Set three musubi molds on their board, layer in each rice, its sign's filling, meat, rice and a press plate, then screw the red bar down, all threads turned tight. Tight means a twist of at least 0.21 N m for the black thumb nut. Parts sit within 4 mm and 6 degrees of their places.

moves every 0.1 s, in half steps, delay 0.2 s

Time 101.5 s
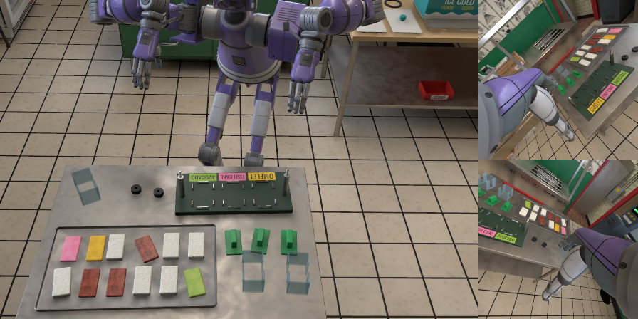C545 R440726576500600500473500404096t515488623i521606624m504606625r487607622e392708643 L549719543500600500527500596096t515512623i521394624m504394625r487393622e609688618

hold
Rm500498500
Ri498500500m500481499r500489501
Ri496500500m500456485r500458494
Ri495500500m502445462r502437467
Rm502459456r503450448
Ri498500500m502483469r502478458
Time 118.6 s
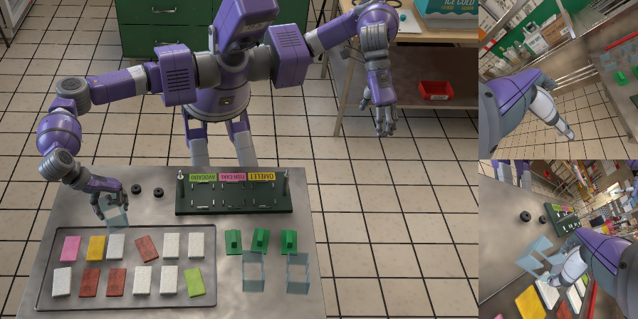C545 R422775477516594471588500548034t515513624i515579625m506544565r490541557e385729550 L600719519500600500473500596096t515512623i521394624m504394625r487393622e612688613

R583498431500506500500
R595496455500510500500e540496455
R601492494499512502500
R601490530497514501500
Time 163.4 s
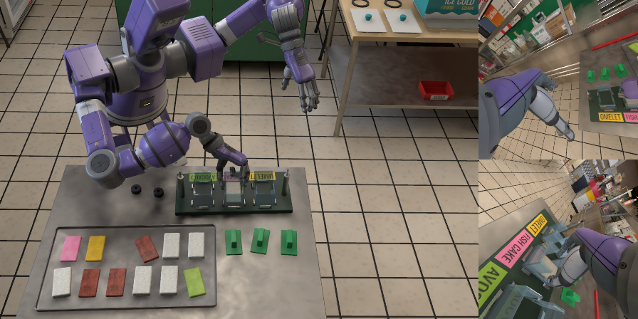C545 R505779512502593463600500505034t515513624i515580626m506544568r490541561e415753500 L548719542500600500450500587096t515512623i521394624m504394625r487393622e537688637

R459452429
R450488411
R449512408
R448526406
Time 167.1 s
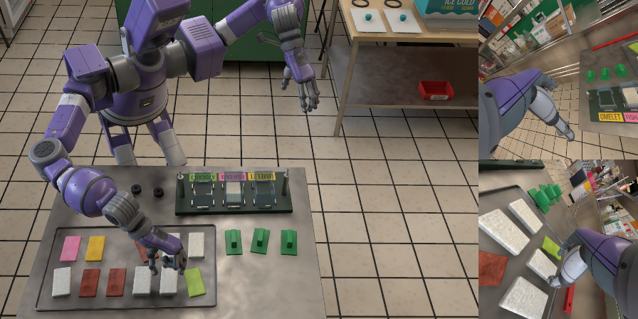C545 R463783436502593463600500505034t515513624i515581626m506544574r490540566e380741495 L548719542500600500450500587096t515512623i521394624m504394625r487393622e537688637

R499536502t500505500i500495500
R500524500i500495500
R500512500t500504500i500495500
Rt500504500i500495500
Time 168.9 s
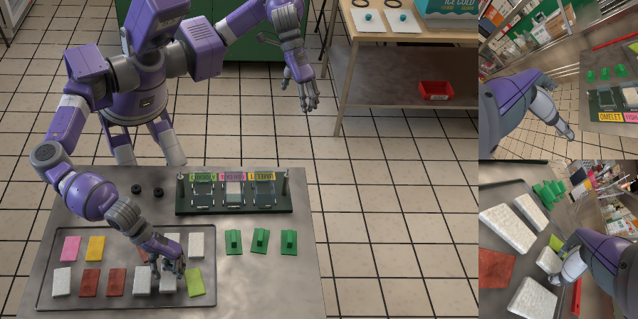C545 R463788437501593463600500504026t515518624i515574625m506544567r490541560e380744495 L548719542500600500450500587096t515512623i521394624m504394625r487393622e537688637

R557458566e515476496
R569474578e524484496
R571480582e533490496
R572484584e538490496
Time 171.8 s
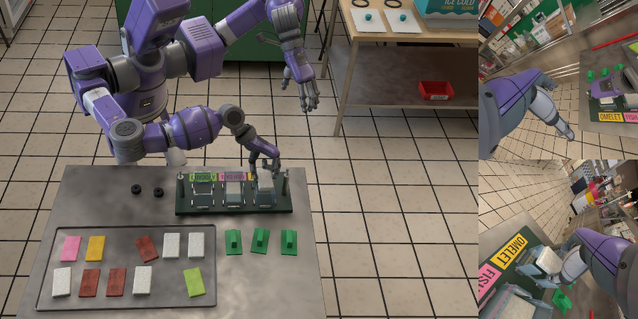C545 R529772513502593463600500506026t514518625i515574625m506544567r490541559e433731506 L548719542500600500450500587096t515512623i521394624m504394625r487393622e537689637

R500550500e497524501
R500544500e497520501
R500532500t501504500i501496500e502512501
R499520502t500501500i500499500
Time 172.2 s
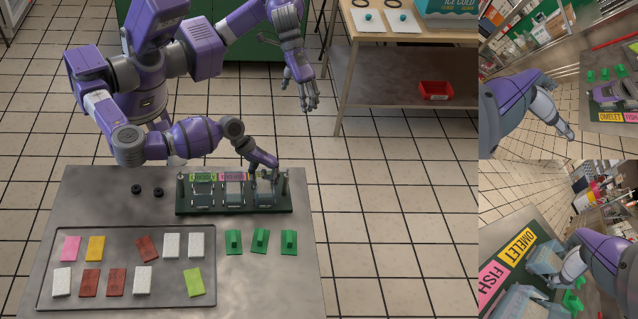C545 R529783513502593463600500505026t514518625i515574625m506544567r490541559e433737506 L548719542500600500450500587096t515512623i521394624m504394625r487393622e537688637

Rt500499500i500501500
R500498500t500499500i500501500
Rt500498500i500502500
Rt500497500i500502500
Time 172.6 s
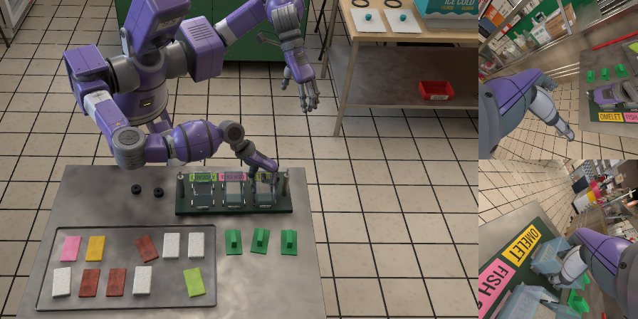C545 R529786513502593463600500505028t515517625i515576625m506544567r490541559e433739506 L548719542500600500450500587096t515512623i521394624m504394625r487393622e537689637

Rt500495500i500504500m500500501r500500501
Rt500497500i500504500m500500504r500499504
Rm500500505r500499505
Rm500500505r500499505
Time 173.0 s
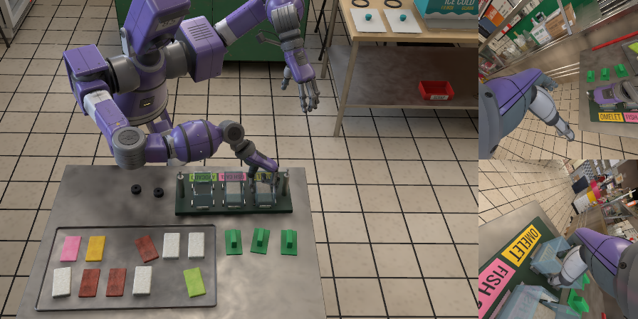C545 R529786513502593463600500505033t514513625i515579625m506544568r490541560e433739506 L548719542500600500450500587096t515512623i521394624m504394625r487393622e537689637

hold
Rm500500502r500500503
hold
hold
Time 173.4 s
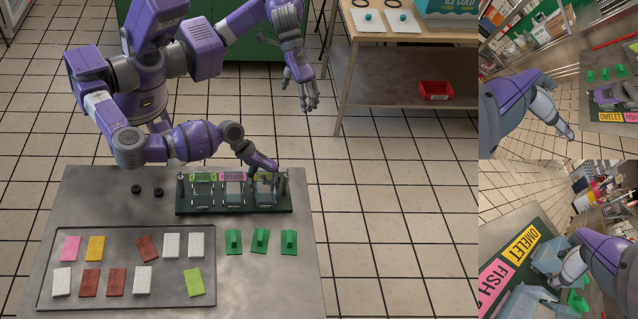C545 R529786513502593463600500505035t514513625i515581625m506543573r490540565e433739506 L548719542500600500450500587096t515512623i521394624m504394625r487393622e537689637

hold
R500486500r499501501
R500470500
R500442500r500501500
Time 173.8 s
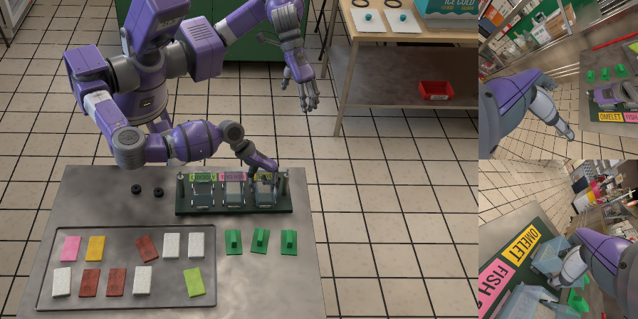C545 R529786513502593463600500505035t514513625i515581625m506543574r490540567e433739506 L548719542500600500450500587096t515512623i521394624m504394625r487393622e537689637

R498420499r500500499
R494400495
R483400485e489444495
R461420461e460452481
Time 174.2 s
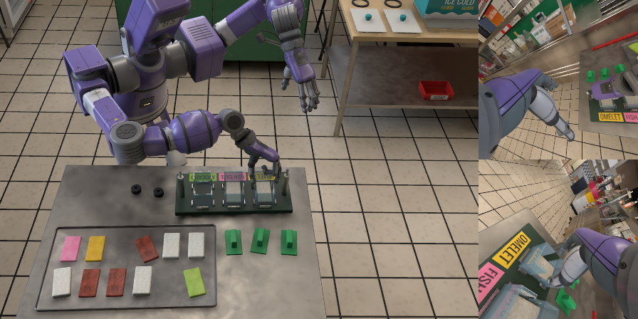C545 R529773513502593463600500506035t514513625i515581625m506543574r490541567e433733505 L548719542500600500450500587096t515512623i521394624m504394625r487393622e537689637

R438454441
R422488426
R417508424
R419520425
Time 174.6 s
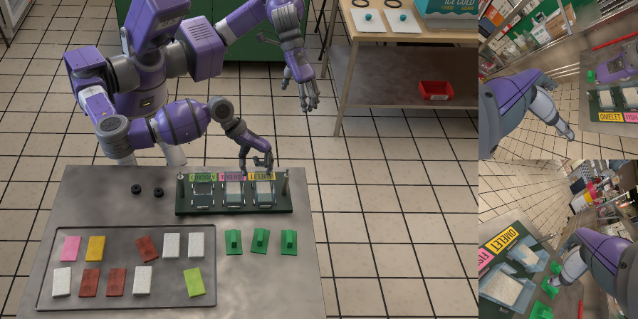C545 R520759504502593463600500506035t514513625i515581625m506543574r490540567e425725502 L548719542500600500450500587096t515512623i521394624m504394625r487393622e537688637

R417522424
R419522425e415514483
R418522422e417510488
R418522422
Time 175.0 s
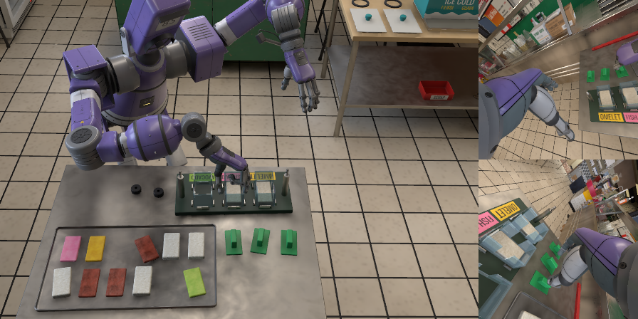C545 R505762491503593463600499506035t514513625i515581625m506543574r490540567e407729495 L548719542500600500450500587096t515512623i521394624m504394625r487393622e537688637

R417522424
R417518424
R417520424499502502500
R419520425e438508508
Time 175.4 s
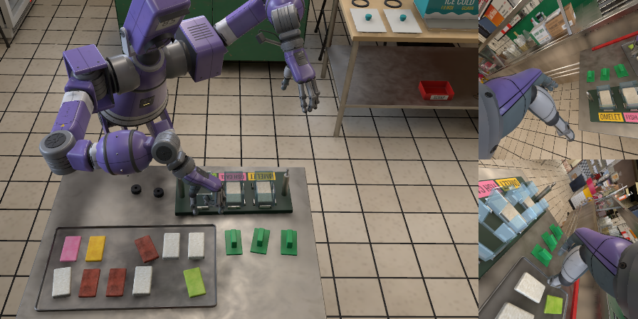C545 R485767473502593463600500506035t514513625i515581625m506543574r490540567e390732494 L548719542500600500450500587096t515512623i521394624m504394625r487393622e537688637

R418522422e442506509
R419520425
R417520424
R419520425
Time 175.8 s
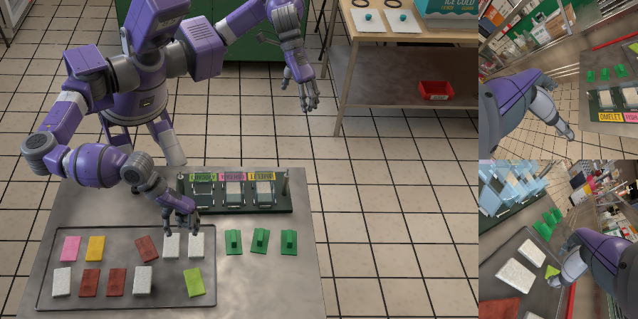C545 R469771457502593463600500505035t514513625i515581625m506543574r490540567e376735495 L548719542500600500450500587096t515512623i521394624m504394625r487393622e537688637

R419522425
R427528431
R439530443
R462532464e492504503
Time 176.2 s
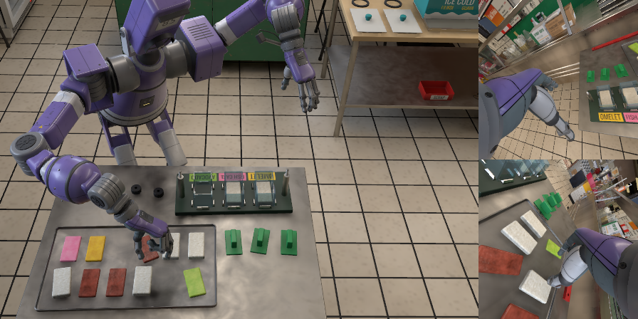C545 R452776441502593463600500505035t514513625i515581625m506543574r490540567e368738497 L548719542500600500450500587096t515512623i521394624m504394625r487393622e537688637

R483528485e495502502
R497518496e500504500
R500508500
hold
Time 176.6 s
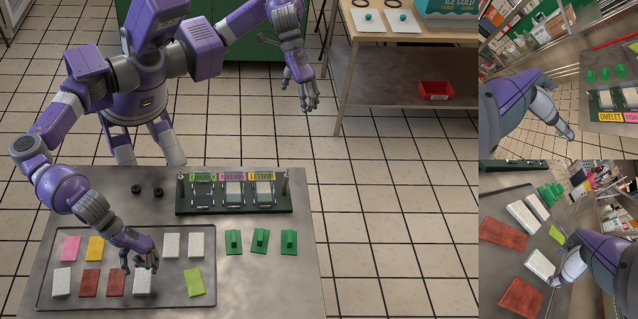C545 R445782435502593463600500505035t514513625i515581625m506543574r490540567e366739498 L548719542500600500450500587096t515512623i521394624m504394625r487393622e537688637

hold
hold
R502508501
R501518503
R501532503
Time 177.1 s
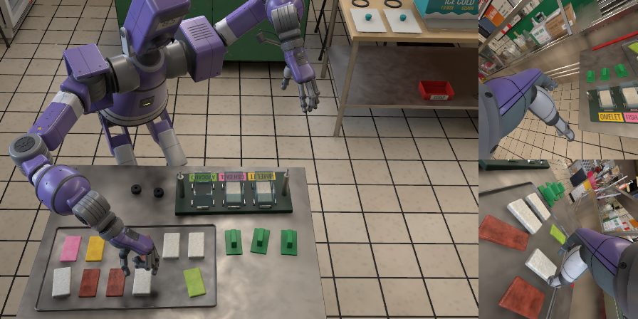C545 R445782435501593463600500505035t514513625i515581625m506543574r490540567e366740498 L548719542500600500450500587096t515512623i521394624m504394625r487393622e537688637

R501540503t501502500i500497500
R501538503t501505500i500495500
R500526500i500495500
R500514500t500505500i500495500
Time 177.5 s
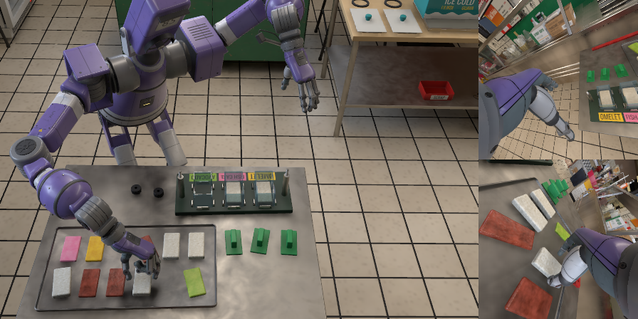C545 R445789435501593463600500505033t515513625i515579625m506543574r490540567e366742498 L548719542500600500450500587096t515512623i521394624m504394625r487393622e537688637

Rt500505500i500495500
Rt500501500i500498500
Rt501505499i501495499m500500498r500500497
Rm500500497
Rt501506499i501494499m500500497r500500497
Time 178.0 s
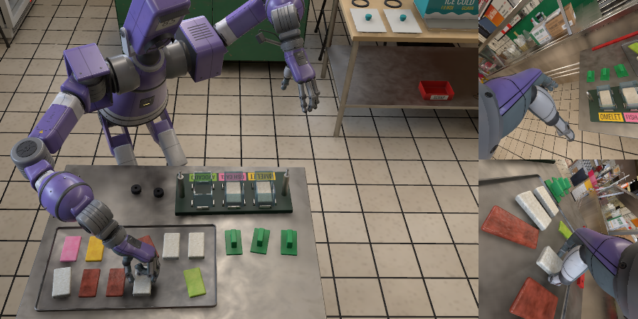C545 R445791436501593463600500505027t515517625i515575626m506543574r490540567e366744499 L548719542500600500450500587096t515512623i521394624m504394625r487393622e537688637

Rm500500497r500500497
Rm500500497
Rm500500497r500501497
R500498500
R500494500
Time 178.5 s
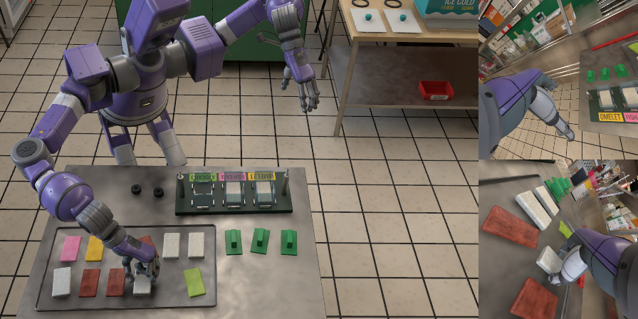C545 R445791436501593463600500505026t515518624i515574625m506544569r490541562e366744499 L548719542500600500450500587096t515512623i521394624m504394625r487393622e537688637

R500486500
R500476500
R504452506
R511432519
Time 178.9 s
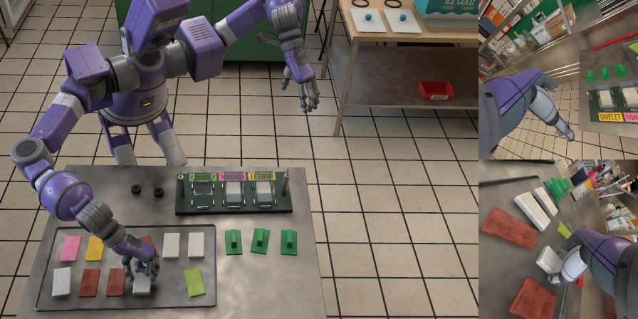C545 R445790436501593463600500505026t515518624i516574625m506543568r490541560e366743499 L548719542500600500450500587096t515512623i521394624m504394625r487393622e537688637

R521426544
R532434567e488468501
R540454582e490476502
R545468591e496480500
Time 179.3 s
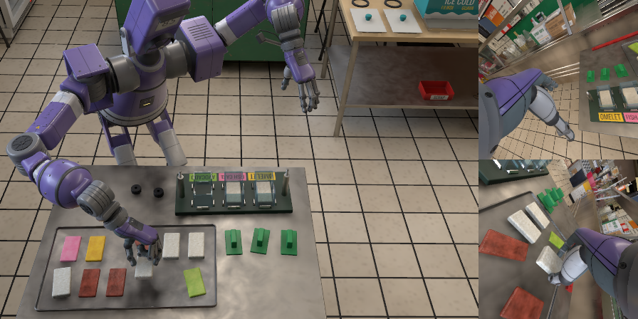C545 R447778440502593463600500505026t515518624i516574625m506543568r490541560e365739498 L548719542500600500450500587096t515512623i521394624m504394625r487393622e537688637

R546480596
R547482599
R547482599
R548480597503498499500
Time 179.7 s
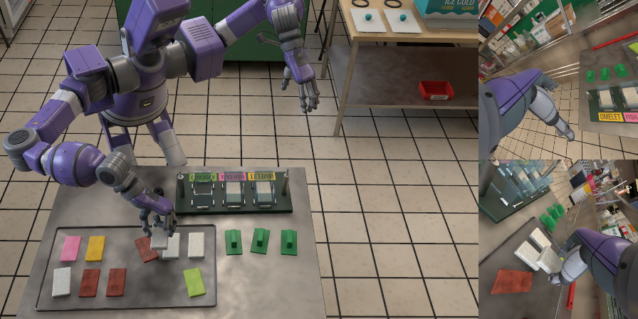C545 R456771458501593463600501505026t516518624i516574625m506543568r490541560e363735499 L548719542500600500450500587096t515512623i521394624m504394625r487393622e537689637

R547480594
R548482597
R548482597e546484487
R546482596e553478488
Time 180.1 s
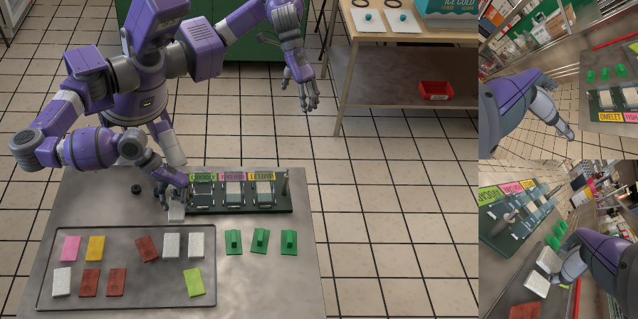C545 R467766480502593463600500505026t516518624i516574625m506543568r490541560e368734497 L548719542500600500450500587096t515512623i521394624m504394625r487393622e537689637

R546480596
R545486595
R540506582500498500500
R530530561
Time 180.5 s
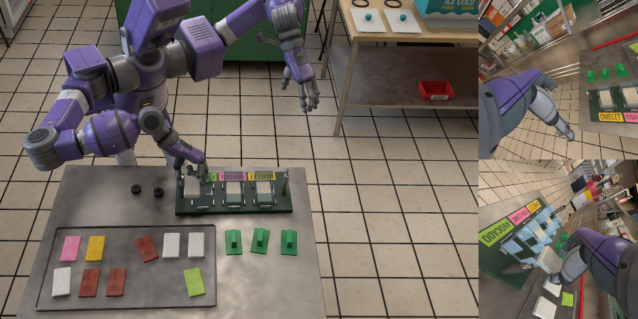C545 R476763500502593463600500505026t516518624i516574625m506543568r490541560e379730494 L548719542500600500450500587096t515512623i521394624m504394625r487393622e537688637

R516538535
R506532514
R501518503
hold
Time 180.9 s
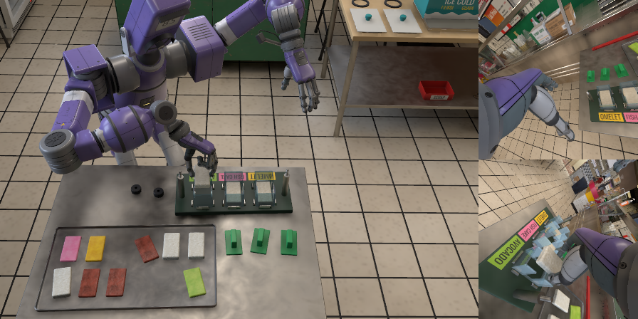C545 R482768511502593463600500506026t516518624i516574625m506543568r490541560e390731494 L548719542500600500450500587096t515512623i521394624m504394625r487393622e537688637

hold
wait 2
R499510497
R500524496
R499540497
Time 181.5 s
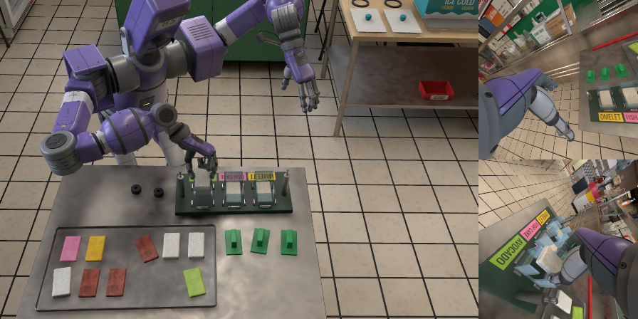C545 R482769511502593463600500506026t516518624i516574625m506543568r490541560e390733494 L548719542500600500450500587096t515512623i521394624m504394625r487393622e537688637

R500550500e499522502
R500552500
R500550500
R500544500
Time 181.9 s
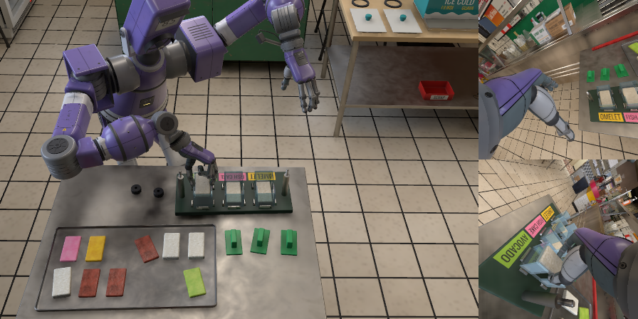C545 R482777511502593463600500506026t516518624i516574625m506543568r490541560e389737494 L548719542500600500450500587096t515512623i521394624m504394625r487393622e537688637

R500534500t501504500i500496500
R500518500t500501500i500499500
Rt500499500i500501500
Ri500501500
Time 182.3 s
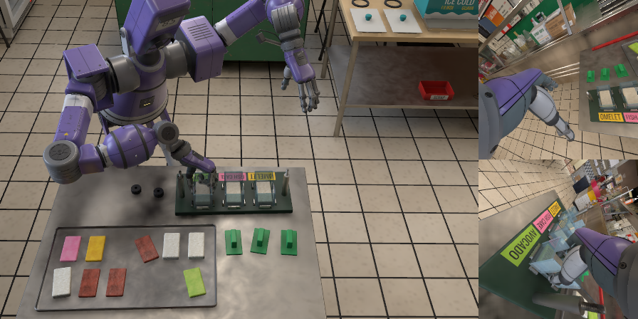C545 R482786511502593463600500506026t516518625i515575625m506543568r490541560e389742494 L548719542500600500450500587096t515512623i521394624m504394625r487393622e537688637

Rt500498500i500502500
Rt500497500i500502500
Rt500496500i500504500
hold
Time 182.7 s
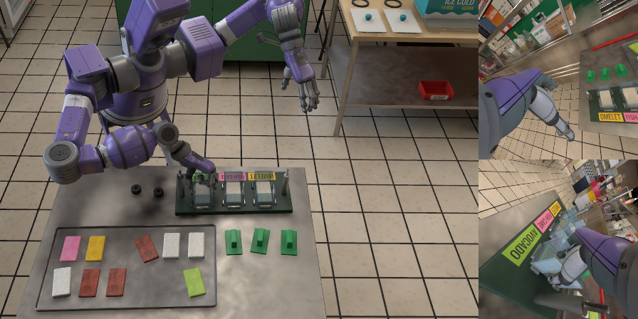C545 R482786511502593463600500506029t516516625i515577625m506543568r490541560e389742494 L548719542500600500450500587096t515512623i521394624m504394625r487393622e537688637

hold
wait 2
R500498500
hold
hold
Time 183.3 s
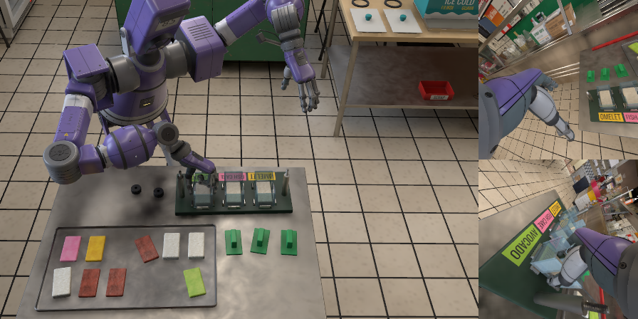C545 R482786511502593463600500506034t516513625i515580625m506543568r490541560e389742494 L548719542500600500450500587096t515512623i521394624m504394625r487393622e537688637

Rm500500502r500500502
Rm500500504r500499504
Rm500500505r500500502
Rm500500503r500500503
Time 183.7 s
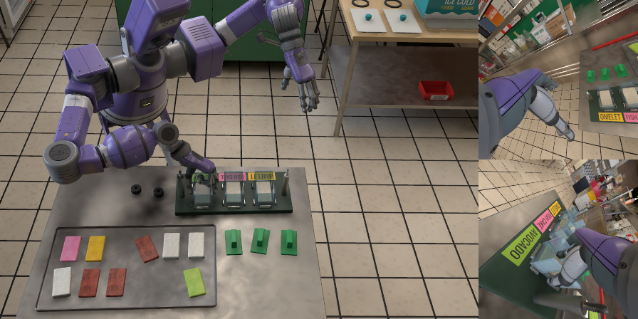C545 R482786511502593463600500506034t516513625i515580625m506543569r490541561e389742494 L548719542500600500450500587096t515512623i521394624m504394625r487393622e537688637

Rr500500503
R500498500
R500488500r501499502
R500472500
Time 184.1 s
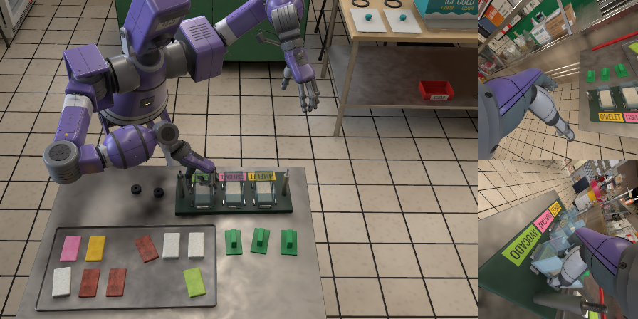C545 R482786511502593463600500506035t516512625i515580625m506543573r490541565e389742494 L548719542500600500450500587096t515512623i521394624m504394625r487393622e537688637

R500444500r501500500
R500418500m500500501r500500499e508448497
R500400500r499500500e510438498
R501390498m500500501e504432500
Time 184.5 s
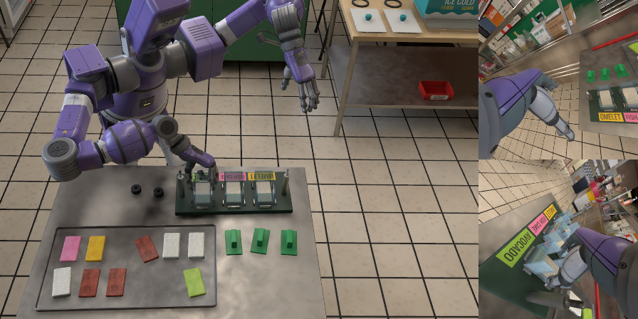C545 R482778511502593463600500506035t516512625i515580625m506543573r491540566e389739494 L548719542500600500450500587096t515512623i521394624m504394625r487393622e537688637

R494384495i500501500m500500501
R481394489
R453432468500502500500
R427470449
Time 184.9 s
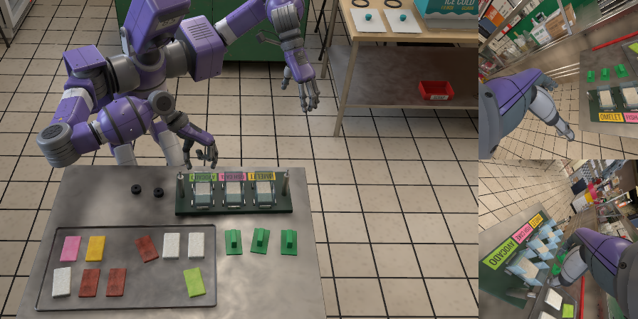C545 R481756510502593463600500506035t516512625i515581625m506543574r490540566e390726494 L548719542500600500450500587096t515512623i521394624m504394625r487393622e537688637

R410510438
R411532441
R411542441e393528532
R411544441e396526540
